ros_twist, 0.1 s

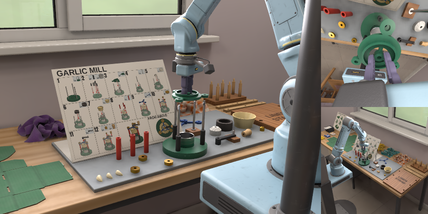R 477 51 977, 0 0 -100, 41 -91 0, 20. Base. Camera -412 693 1252, 81 -50 -29, -52 -85 1

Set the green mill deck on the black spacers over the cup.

twist: {linear: {x: 0.000, y: 0.000, z: -0.019}, angular: {x: 0.00, y: 0.00, z: 0.00}}
gripper: {position: 0.010}
cmd_vel: {linear: {x: 0.000, y: 0.000}, angular: {z: 0.00}}
